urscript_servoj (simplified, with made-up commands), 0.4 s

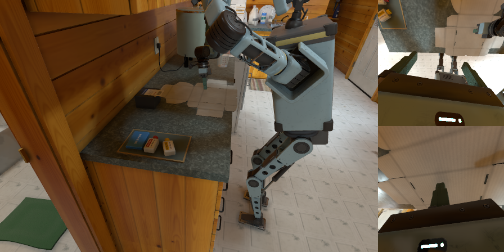R joints 102 16 -90 82 99 -84 52, 475 -14 48, -20 16 -97, 20 -96 -20, 0. L joints 139 40 -79 100 122 -115 70, 385 196 384, 0 0 -100, 0 -100 0, 110. Torso joints 473. Base. Camera 96 1127 564, 32 -76 -56, -92 -40 1
right: servoj([1.7795, 0.2765, -1.5758, 1.4259, 1.7355, -1.4684, 0.9067])
right: rq_move(255)
left: servoj([2.4314, 0.6954, -1.3716, 1.7435, 2.1334, -2.0050, 1.2209])
left: rq_move(0)
set_torso([0.473])
set_base([0.000, 0.000, 0.0000])

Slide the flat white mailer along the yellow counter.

right: servoj([1.7249, 0.2653, -1.5962, 1.4030, 1.6885, -1.4255, 0.8900])
left: servoj([2.4310, 0.6966, -1.3714, 1.7435, 2.1332, -2.0051, 1.2199])
set_base([0.000, 0.000, -0.0001])
